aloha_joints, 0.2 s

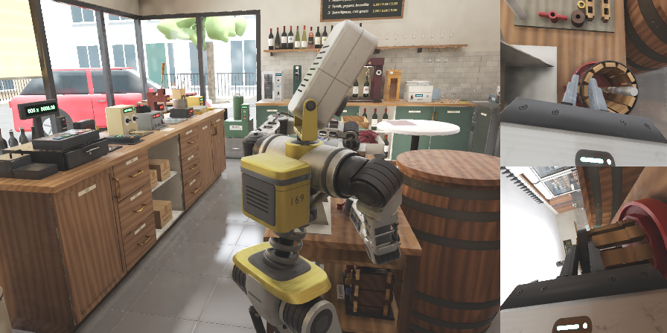R joints 30 -9 -54 72 115 45 -8, 582 109 144, 98 18 0, 0 1 -100, 19. L joints 97 40 -99 91 -118 81 84, 590 247 214, 49 27 -83, 49 -87 0, 20. Torso joints 424. Base. Camera -631 -659 645, 57 77 -28, 80 -60 -2
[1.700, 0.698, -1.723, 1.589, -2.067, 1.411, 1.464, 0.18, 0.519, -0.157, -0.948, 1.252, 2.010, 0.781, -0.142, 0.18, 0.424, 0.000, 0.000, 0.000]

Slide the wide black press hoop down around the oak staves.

[1.700, 0.698, -1.723, 1.589, -2.067, 1.412, 1.464, 0.18, 0.515, -0.159, -0.955, 1.218, 1.967, 0.772, -0.085, 0.00, 0.424, 0.000, 0.000, 0.000]
